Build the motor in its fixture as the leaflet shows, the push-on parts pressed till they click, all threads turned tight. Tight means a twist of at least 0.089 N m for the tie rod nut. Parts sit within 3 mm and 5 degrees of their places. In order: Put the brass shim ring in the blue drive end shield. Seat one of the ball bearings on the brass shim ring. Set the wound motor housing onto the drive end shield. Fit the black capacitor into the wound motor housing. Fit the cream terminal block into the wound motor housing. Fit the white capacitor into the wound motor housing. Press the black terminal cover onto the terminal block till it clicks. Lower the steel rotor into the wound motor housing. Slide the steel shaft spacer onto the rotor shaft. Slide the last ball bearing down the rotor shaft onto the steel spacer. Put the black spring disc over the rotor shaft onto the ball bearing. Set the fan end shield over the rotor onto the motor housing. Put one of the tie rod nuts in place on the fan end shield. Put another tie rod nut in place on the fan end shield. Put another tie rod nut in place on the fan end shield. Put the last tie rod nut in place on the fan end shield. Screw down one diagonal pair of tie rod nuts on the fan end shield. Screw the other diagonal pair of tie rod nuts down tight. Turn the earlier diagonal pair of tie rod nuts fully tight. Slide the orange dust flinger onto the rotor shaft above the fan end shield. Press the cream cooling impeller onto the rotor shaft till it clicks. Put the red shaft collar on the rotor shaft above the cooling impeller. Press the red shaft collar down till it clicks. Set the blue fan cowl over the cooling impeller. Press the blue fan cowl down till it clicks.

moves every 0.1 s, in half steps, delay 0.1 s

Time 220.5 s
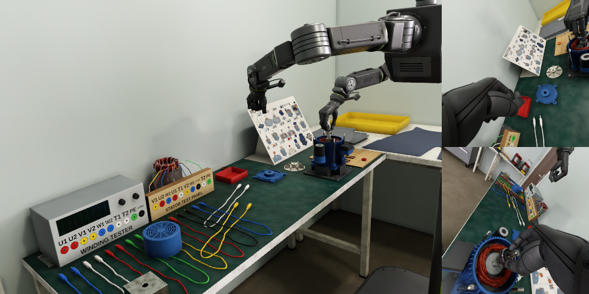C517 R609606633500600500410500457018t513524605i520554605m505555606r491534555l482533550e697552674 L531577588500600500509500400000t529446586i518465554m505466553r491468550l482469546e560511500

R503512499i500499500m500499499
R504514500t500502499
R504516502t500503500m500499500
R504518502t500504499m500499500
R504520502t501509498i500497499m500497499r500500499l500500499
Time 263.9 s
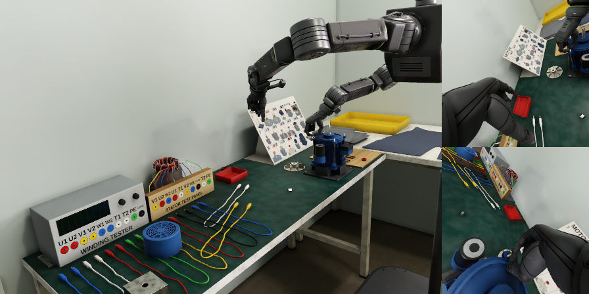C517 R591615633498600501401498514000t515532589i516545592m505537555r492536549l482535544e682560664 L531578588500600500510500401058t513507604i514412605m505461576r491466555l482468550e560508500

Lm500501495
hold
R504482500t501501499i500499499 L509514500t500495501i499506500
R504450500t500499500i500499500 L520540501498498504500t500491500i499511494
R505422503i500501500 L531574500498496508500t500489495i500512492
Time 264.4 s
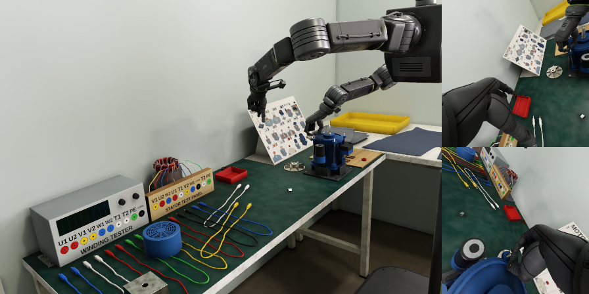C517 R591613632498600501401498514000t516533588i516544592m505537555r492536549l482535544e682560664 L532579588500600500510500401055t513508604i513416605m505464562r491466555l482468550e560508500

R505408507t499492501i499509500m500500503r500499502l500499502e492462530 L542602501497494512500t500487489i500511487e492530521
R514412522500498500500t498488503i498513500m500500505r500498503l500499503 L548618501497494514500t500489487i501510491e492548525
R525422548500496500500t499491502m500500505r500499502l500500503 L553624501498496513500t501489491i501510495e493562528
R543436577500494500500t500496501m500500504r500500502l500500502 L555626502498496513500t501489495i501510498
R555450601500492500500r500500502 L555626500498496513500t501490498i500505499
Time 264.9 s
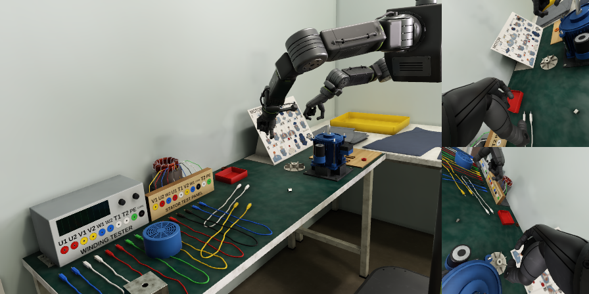C517 R594596637498600501401497513012t514522591i515556592m505537560r492534551l481534547e683552671 L540602588492600497514498401027t513489592i514435592m505464562r491466555l482468550e558515504

R563458613500492500500t500500499l500500501 L555626500498496513500t500495499i500505500
R566464619500494500500m500500501r500500502l500500501 L554626500500494513500
R572466617499494497500r500500502 L552628499500494513500
R574466616499494497500r500500502l501499502 L552628499499492515500t500499500i500501500
R578468614499494497500 L547618499501490516500e540606522
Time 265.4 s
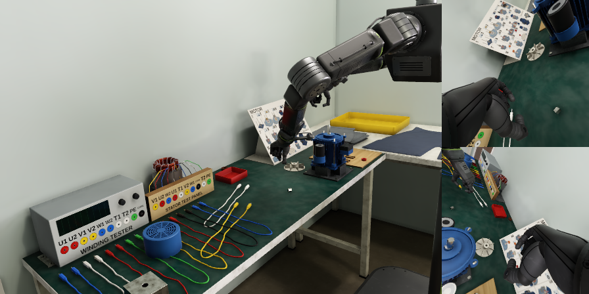C517 R607588661498600501400498508013t515522590i514557592m505537562r492534554l481534549e701541680 L550629588484599495517498402017t514482590i514442592m505464562r491466555l482468550e561535509

R582470611 L539602497502490514500t500498500
R587472609 L526574497501492512500t500499500i500503499l500500499
R590472607499498497500 L514542498t500495498i501507497m500500498r500500498l500499498
R591474605 Lt501499500i500499500m500499500r501500500l500499500
R592474603 Lm500500501r500500501
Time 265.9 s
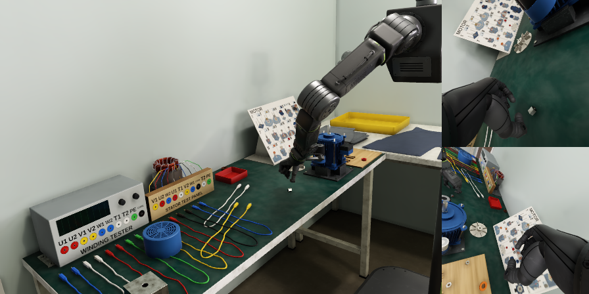C517 R624582685499600500400499505013t514522590i514557592m505537562r492534555l482533550e720530681 L557646588477597494523500403011t514478590i515446590m505464561r491466554l482467549e568552513

R588476594 Lr500500501
R579480581
R557486557
R532490531
hold
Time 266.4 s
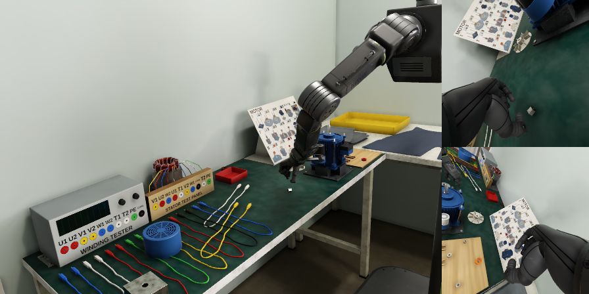C517 R640578703500600500400500505013t514522590i514557592m505537562r492534555l482533550e732523679 L557646588476597494523500403014t515479590i514441591m505464563r492466555l482467550e568552513

R504498502
hold
hold
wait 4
R498500495
L498500499
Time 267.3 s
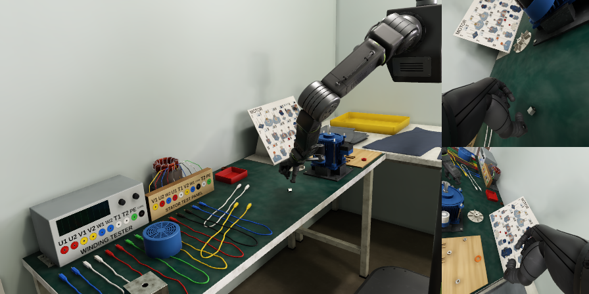C517 R641577704500600500400500505013t514522590i514557592m505537562r492534555l482533550e733523678 L557646588476597494523500403014t515479590i514441591m505464563r492466555l482467550e568552513

hold
hold
L501498498
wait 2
L502506496497500514500
L502512496498500528500
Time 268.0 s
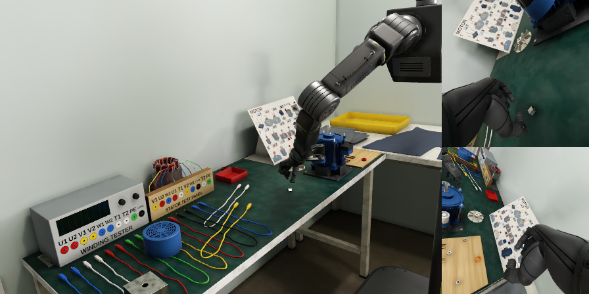C517 R641578703500600500400500505013t514522590i514557592m505537562r492534555l482533550e733523678 L556646588476597494523500403014t515479590i514441591m505464563r492466555l482467550e568552513

L504518497497498538500
L504520497495498542500
L503520499494498544500
L503520499494498544500
L503520499496498545500
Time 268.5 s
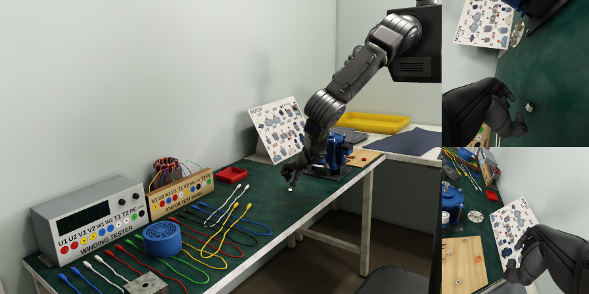C517 R641578703500600500400500505013t514522590i514557592m505537562r492534555l482533550e733523678 L556650588453588491523502403014t515479590i514441591m505464563r492466555l482467550e573560514

L504520497495500542500
L504520497496500536500
L504522497497500525500
L501524498
L501526498499500506500
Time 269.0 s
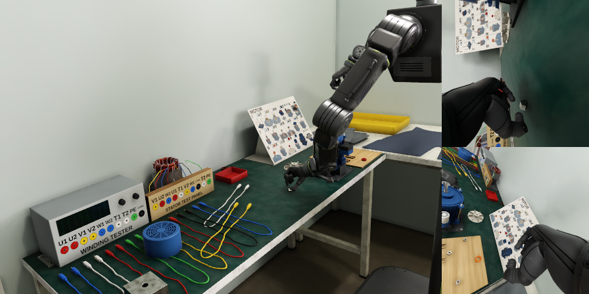C517 R641578703500600500400500505013t514522590i514557592m505537562r492534555l482533550e733523678 L555654587431571488523505403014t515479590i514441591m505464563r492466555l482467550e581568519

L501518498
hold
hold
hold
hold
hold
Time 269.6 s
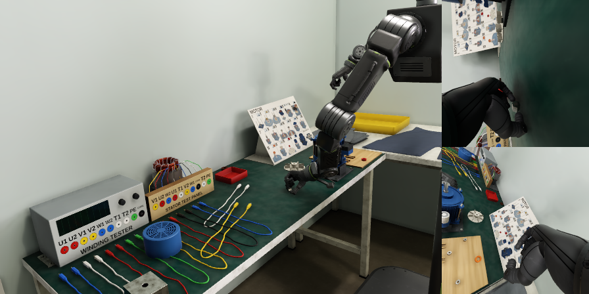C517 R641578703500600500400500505013t514522590i514557592m505537562r492534555l482533550e733523678 L555657588429569487523505403014t514479590i514441591m505464563r492466555l482467550e583570521

Lt500501501
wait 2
Lt500495500i500505500
L499502497
Li501505500
Lt501498500i501505500
Li500505500
Lt501498500i500505500
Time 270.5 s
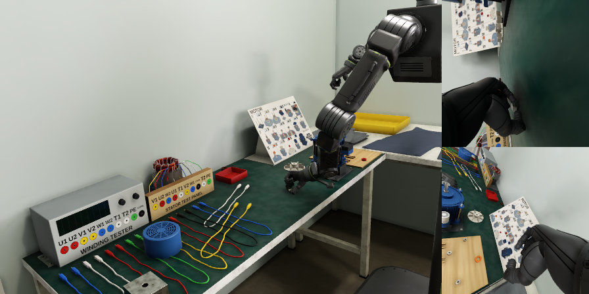C517 R641578703500600500400500505013t514522590i514557592m505537562r492534555l482533550e733523679 L555657587429569487523505403007t513475590i515447592m505464563r492466555l482467550e583570521

Lt501497500i500505500
Lt501500499i500502499
Lt502497498i501504497m500500498r500500499l501500499
Lt501495497i501506496m500500497r500500497l501500498
L501500498t501494498
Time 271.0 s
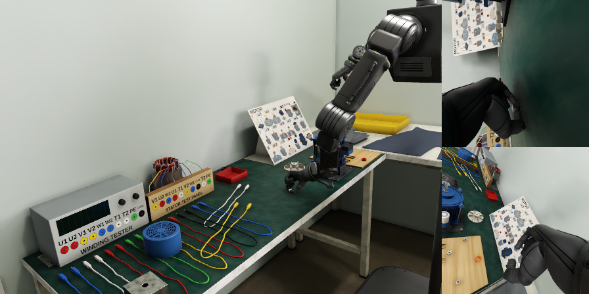C517 R641578704500600500400500505013t514522590i514557592m505537562r492534555l482533550e733523679 L555657587429569487523505403005t514475590i515451591m505464562r492466555l482467550e583570521

Lt501494498i501506498m500500497l500500498
Lt501496499i500504499m500500497r500500498l500500498
Lt501498500i500502500r500500498
Lm500500497r500500498l500500498
Lt501497499r500499498
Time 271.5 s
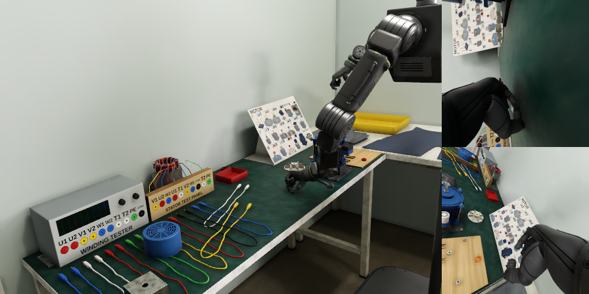C517 R641578703500600500400500505013t514522590i514557592m505537562r492534555l482533550e733523678 L555657587429569487523505403003t514474590i515452591m505464557r492466551l482467547e583570521

L501498498i500503499m500499498l500499498
L501492498t502496498i501504498r500499498e492494503
L501486498t501497499i500503499m500499499
L499480497t500498499i500502499r500499499
L501478498m500500501
L501476498r500500501
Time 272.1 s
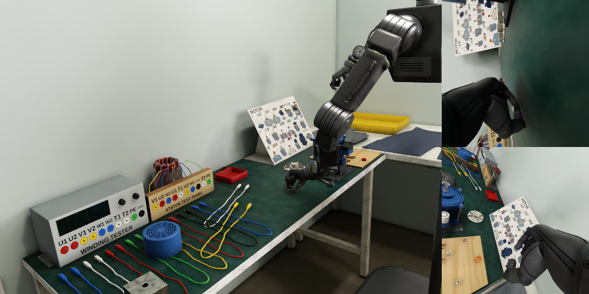C517 R641578704500600500400500505013t514522590i514557592m505537562r492534555l482533550e733523678 L555656587429569487523505403004t515474590i515452592m505463555r492465549l482466544e581569521

L499478497l500500501
hold
hold
hold
L501498498
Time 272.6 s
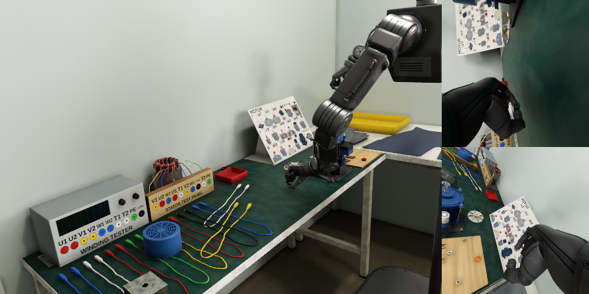C517 R641578703500600500400500505013t514522590i514557592m505537562r492534555l482533550e733523678 L555652587429570487523505403004t514474590i515451592m505463556r492465550l482466545e580567519

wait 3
L500500500505500485500
L496500503509500469500
L496500503511500459500
L497498501513500455500
L499500497514500453500
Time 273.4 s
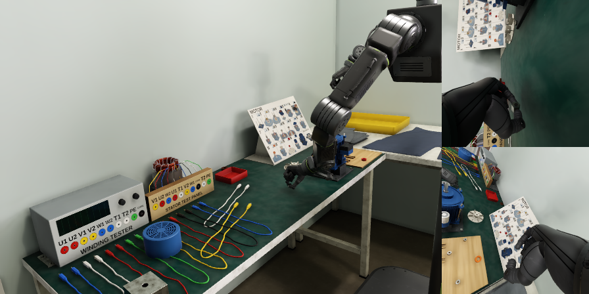C517 R641578703500600500400500505013t514522590i514557592m505537562r492534555l482533550e733523678 L555652588439579490523506403004t514474590i515451592m505463556r492465550l482466545e578565517

L499500497514500453500
L498500499512500452500
L498500499512500452500
L499502497512500452500
L497502496514500453500t500497499i501503498
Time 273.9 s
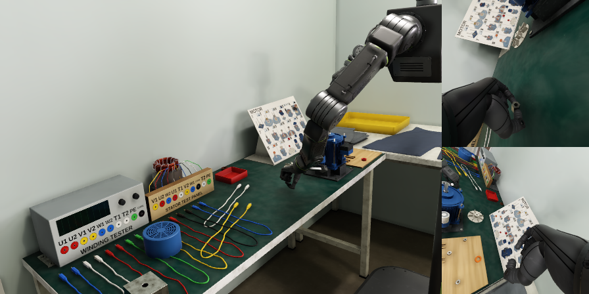C517 R641578703500600500400500505013t514522590i514557592m505537562r492534555l482533550e733523678 L556653588469595498526506404004t514474590i515451592m505463556r492465550l482466545e574560514

L499502497514500453500t500498499
L496502498514500453500
L498504499514500453500i500502499
L498506499512500452500
R501498498 L499506497512500452500
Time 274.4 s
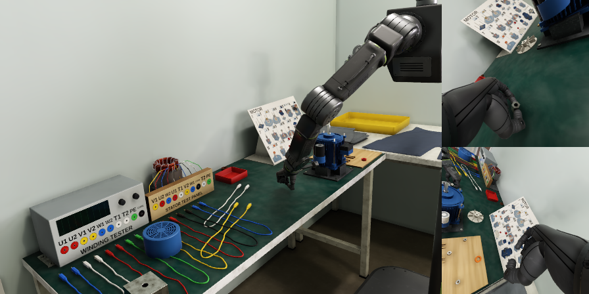C517 R641578703500600500400500505013t514522590i514557592m505537562r492534555l482533550e733523678 L557654588503600508528507404004t514474590i516452591m505463556r492465550l482466545e570556515

L499504497512500452500
L499504497513500455500
L499506497513500455500
L501508498511500454500
L500508500511500454500
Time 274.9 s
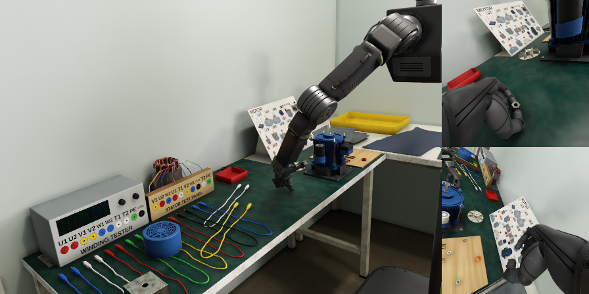C517 R641578703500600500400500505013t514522590i514557592m505537562r492534555l482533550e733523678 L557656589533593516530506405004t514474590i515451591m505463556r492465550l482466545e569557523

L503508499509500469500t500497499i501503499
L503510499t500496498i501504498m500500499r500500499l500500499
L504510497t500497499i501503499r500499498
L504508497t500498499i500502499r500500499
L501504498l501500500
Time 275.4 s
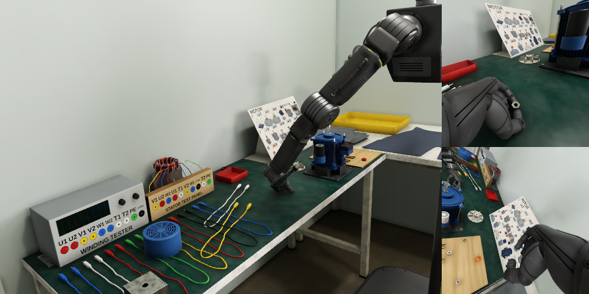C517 R641578704500600500400500505013t514522590i514557592m505537562r492534555l482533550e733523678 L558658589554581522531505405004t514474590i516452591m505463555r492465549l482466545e575564533

Lm500500501r500500501
Lt499497499i500503499
hold
Lt499496499i501505498m500500499r500500499l500500499
Lt499495498m500500498
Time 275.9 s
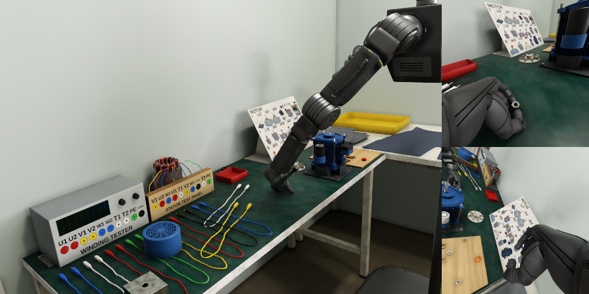C517 R641578703500600500400500505013t514522590i514557592m505537562r492534555l482533550e733523678 L558658589554581522531505405004t515474590i515451591m505463556r492465549l482466545e575565534

Li501506497r500499498
Lt499494498m500499498l500499499
Lt499493498i501507497
hold
hold
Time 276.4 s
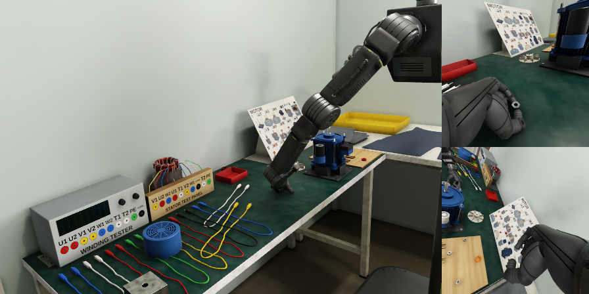C517 R641578703500600500400500505013t514522590i514557592m505537562r492534555l482533550e733523679 L558658589554581522531505405004t515474590i515452591m505462553r492464547l482465543e575565534

hold
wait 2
Lt500496499i501503499
Lt500500499i500501500
Lt500501500i500499500
Lt500502500i500498500
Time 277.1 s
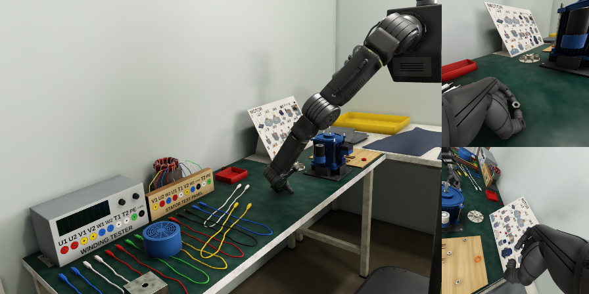C517 R641578703500600500400500505013t514522590i514557592m505537562r492534555l482533550e733523679 L558658589554581522531505405005t515474590i515452592m505462553r492464547l482465543e575565534

Lt500503500i500498499
Lt499504500i499497499
Lt499508502i499492500m500501503r500502502l500502502
Lt498508501i499493500m500502506r500501502l500501502
Lm500502506r500502506l500502504
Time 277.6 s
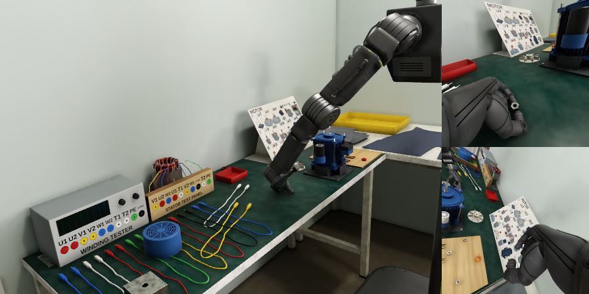C517 R641578704500600500400500505013t514522590i514557592m505537562r492534555l482533550e733523678 L558658589554581522531505405012t515478589i515445592m505463554r492465548l482466544e575565534

Lt498506501m500500506
L502498496499504506500
L502492496495508520500m500500503l500500501
L502488496491512531500r500500502l500500501
L503484495491514538500t498502501m500500501l501500503
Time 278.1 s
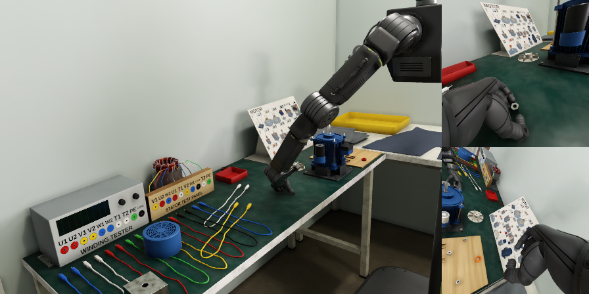C517 R641578704500600500400500505013t514522590i514557592m505537562r492534555l482533550e733523678 L558658589549585519529505404018t514484590i514442591m505464562r492466554l482467547e574563532

L502484496490514539500t500497500
L502486496489514541500t501494500
L501486498489514541500
L503488499491514540500
L503488499491514540500
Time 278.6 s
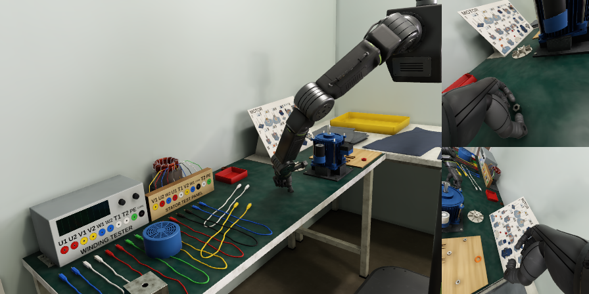C517 R641578703500600500400500505013t514522590i514557592m505537562r492534555l482533550e733523678 L557656588526596508519503402015t514480591i514442591m505463562r492466555l483467550e567555524

L501490498490514539500
L504490497490512533500
L501494498494508522500
hold
hold
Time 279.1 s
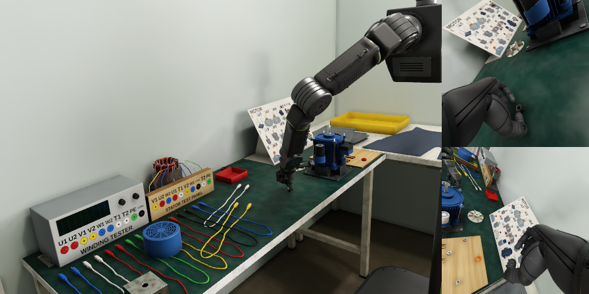C517 R641578703500600500400500505013t514522590i514557592m505537562r492534555l482533550e733523678 L557654588501600500509500400013t514479591i514442591m505463562r492466555l483467550e565550521

hold
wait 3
L501504498500490500500t500502500i500501500
L500506500500482500500t500499499i500503499m500500499r500500499l500500499
L502506501500482500500t501500500i500501500m499500500r499500500l500501500
L502504501t500499500i500501500m499500500l500501500
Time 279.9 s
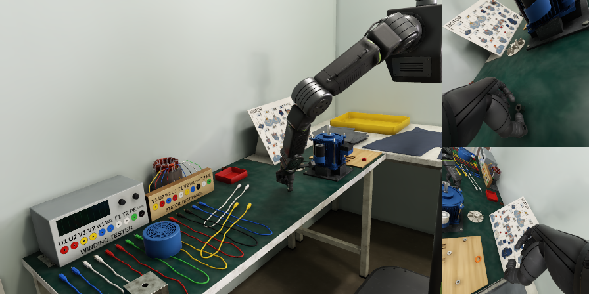C517 R641578703500600500400500505013t514522590i514557592m505537562r492534555l482533550e733523678 L556655588500600500513500401014t514480590i514443591m505463562r492466555l483467550e565551521

L501510498i500499501m500500501r500500501
L501516498
L501516498i500499500l500499500
hold
hold
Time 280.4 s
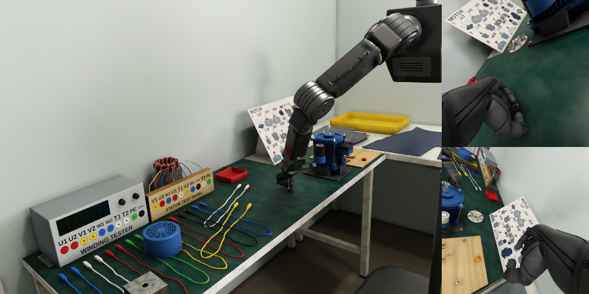C517 R641578703500600500400500505013t514522590i514557592m505537562r492534555l482533550e733523678 L557657588500600500517500402013t514479590i514443592m505464563r492466556l482468550e567554521

hold
Lt500497500i500503500
Lt500495500i500505500
hold
Li501505500
Li501505500
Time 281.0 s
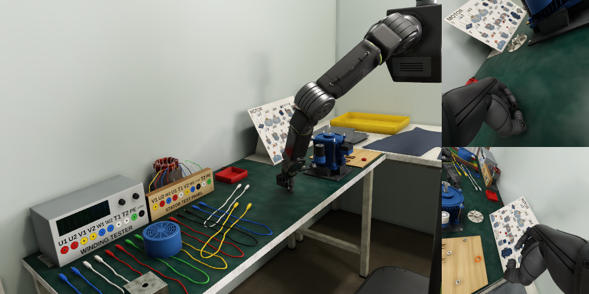C517 R641578703500600500400500505013t514522590i514557592m505537562r492534555l482533550e733523678 L557658588500600500517500402008t514476590i515446592m505464563r492466556l482467550e567554522

Lt501499500i501505500
Lt500498500i500505500
Lt501500499i500501499
Lt500497498i500503498m500500498r500500498l500500499
Lt501494497i501506496m500500497l500500498
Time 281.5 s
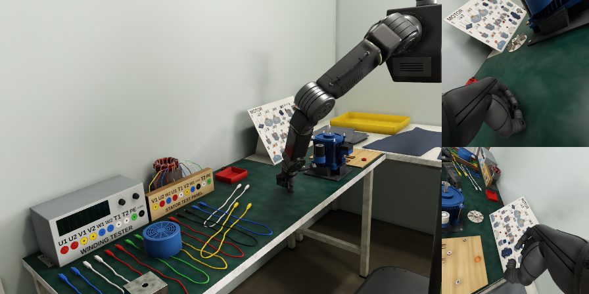C517 R641578703500600500400500505013t514522590i514557592m505537562r492534555l482533550e733523678 L557658588500600500517500402004t514474591i515451592m505464563r492466556l482467550e567554522

L501498498r500500497l501500498
L501490498t501492497i502507496m500500497l501500498
L501482498m500500497r500500498l501500498
L500472500r500500498l500500498
L501466498i500508496m500500497r500500498l500500498
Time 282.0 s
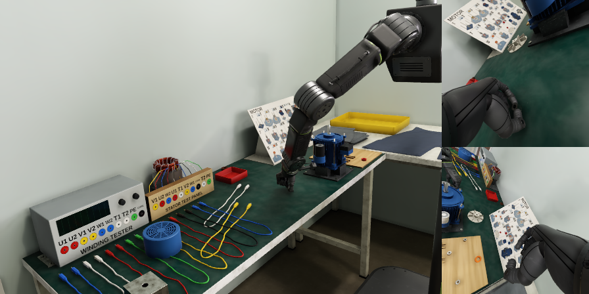C517 R641578703500600500400500505013t514522590i514557592m505537562r492534555l482533550e733523678 L557656588500600500517500402003t515473590i516452591m505463558r492466553l483467547e567553521

L504458502505494504500r500500498l500500498
L510450507509486509500e495482469
L514452516515478514500m500500498r500500498l500500498e511504459
Re496494503 L522456524523472518500e523520458
L526456537524468519500e531534468
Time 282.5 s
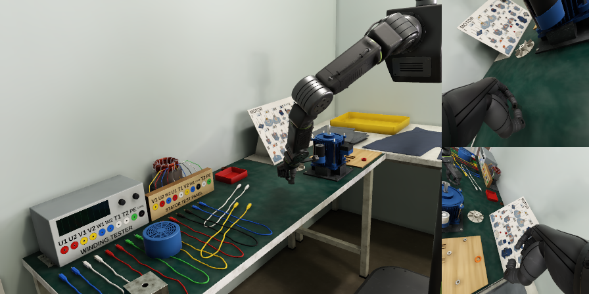C517 R641578703500600500400500505013t514522590i514557592m505537562r492534555l482533550e733523678 L558648590496600504524505403003t515473590i515451592m505463555r492467550l482467545e565549516

L532450549525466517500m500499498r500499499l500499499e528534485
L538438568520472510500e513522511
L545426582513482502500
L546416593501494494500
L545412595492504489500t500493497r499499499l500499499
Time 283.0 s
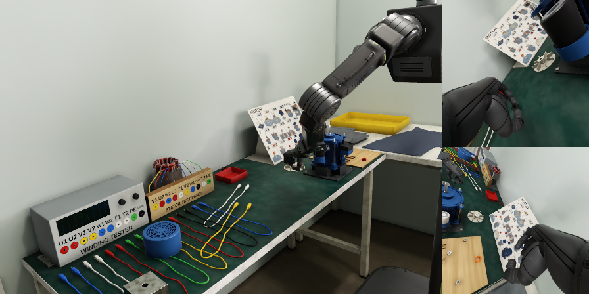C517 R641577703500600500400500505013t514522590i514557592m505537562r492534555l482533550e733522679 L564636602484597516542522412003t515473590i515451592m505462553r492466548l482466543e569554514

L543408594488512488500
L542406592486516487500e463454584
L545402586487518489500e465448585
L550398580487520491500e469444585
L561396566487522491500e476444577
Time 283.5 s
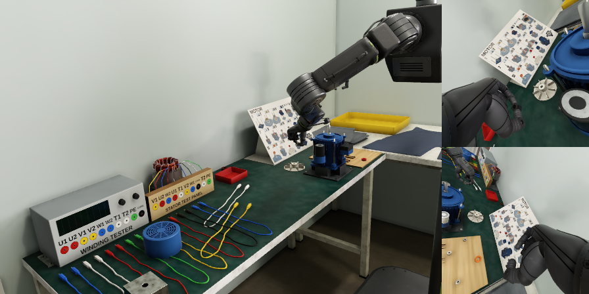C517 R641578704500600500400500505013t514522590i514557592m505537562r492534555l482533550e733522679 L573617622493599510538512408003t514473590i515451592m505462552r491465547l482465542e562547530

L571400550487524491500e482446569
L575420528488522492500e489458555
L573450511489520495500
L552498499
L530538497496508498500
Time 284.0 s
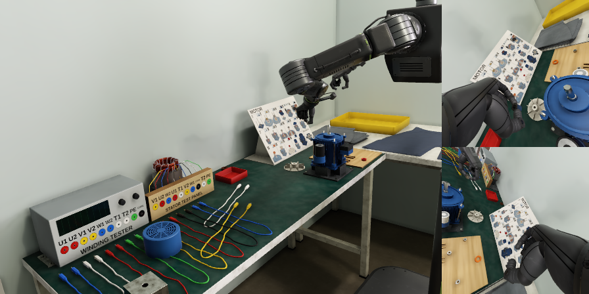C517 R641578704500600500400500505013t514522590i514557592m505537562r492534555l482533550e733522679 L587599632499600501523502403003t514473590i515451592m505462552r491465547l482465542e558537543

L511566496
L504572497
L502552496
hold
L500508496
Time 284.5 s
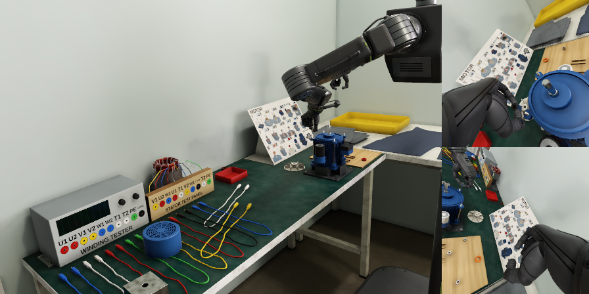C517 R641578704500600500400500505013t514522590i514557592m505537562r492534555l482533550e733522679 L591610632500600500520500402003t514473590i515451592m505462552r491465547l482465542e561543545

hold
hold
hold
hold
L500504496504500500500
L500510496507500499500
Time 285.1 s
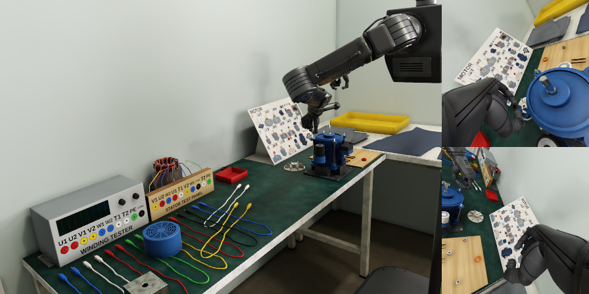C517 R641578704500600500400500505013t514522590i514557592m505537562r492534555l482533550e733522679 L591611632500600500520500402003t514473590i515451592m505462552r491465547l482465542e561544545

L500514496
L500514496
L500510496
hold
hold
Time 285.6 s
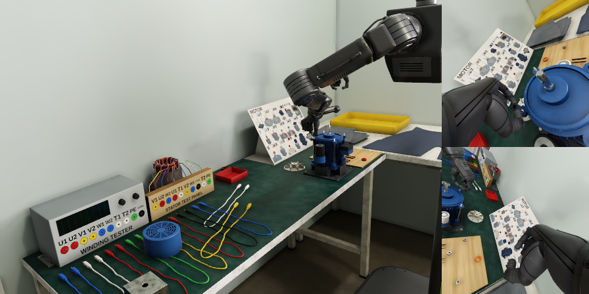C517 R641578704500600500400500505013t514522590i514557592m505537562r492534555l482533550e733522679 L591614631500600503520503402003t514473590i515451592m505462552r491465547l482465542e562546543

hold
L501506498
L501512498500508500500e499496506
L504512497500546500500e485460517
L504508497500584500500e473418542
L501500498502586501500e473404551
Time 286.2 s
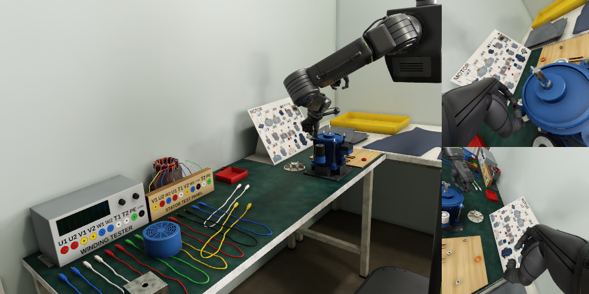C517 R641578704500600500400500505013t514522590i514557592m505537562r492534555l482533550e733522679 L591615631500600503517502401003t514473590i515451592m505462552r491465547l482465542e562545544

L498496499503564499500
L498494499502544501500
L501496498500534500500
L504498497500532500500
L500498500500530500500
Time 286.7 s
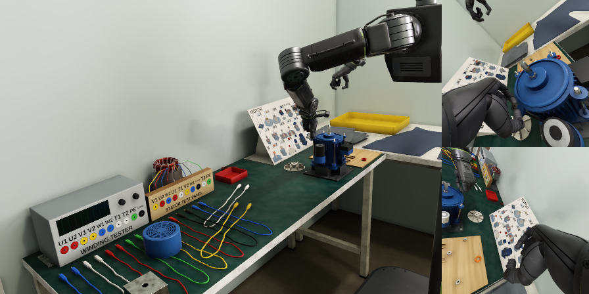C517 R641578704500600500400500505013t514522590i514557592m505537562r492534555l482533550e733522679 L592616632501600503465503406003t514473590i515452592m505462552r491465547l482465542e558528555

Re497502501 L497498501502530501500e534410599
Re497502501 L497496501502530501500e532434580
Re497502501 L500494500500538500500e526464553
Re497500501 L504496497498568499500e525490545
L503500495496594503500e529508545
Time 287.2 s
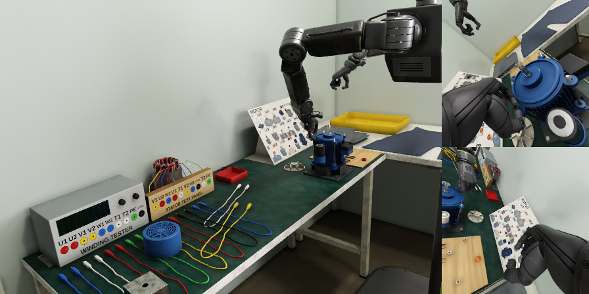C517 R641578704500600500400500505013t514522590i514557592m505537562r492534555l482533550e733522679 L591615632502600505445505417004t515474591i515453591m505462552r491465547l482465542e562513570

L502498492494580504500
L499496493
L501494494497516501500e504504506
hold
hold
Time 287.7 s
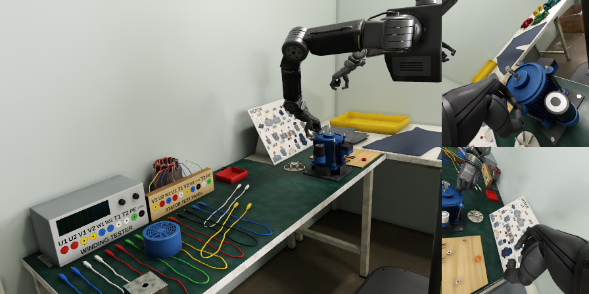C517 R641578704500600500400500505013t514522590i514557592m505537562r492534555l482533550e733521679 L592615632503600501414503449004t514474591i515453592m505462552r491465547l482465542e566513576

L500498496500500500500
hold
hold
L499500497500456500500e481506471
L497500496500412500500
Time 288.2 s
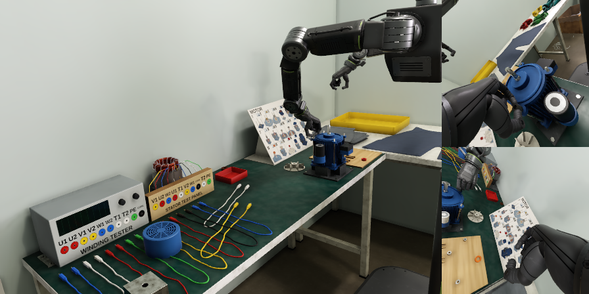C517 R641578704500600500400500505013t514522590i514557592m505537562r492534555l482533550e733521679 L592614632503600501414503449004t514474590i515452592m505462552r491465547l482465542e566513576

L497498496501378498500
L496496494503366499500
L498496495503362499500e475556437
L498498495500362500500e485586439
L497500492498362499500
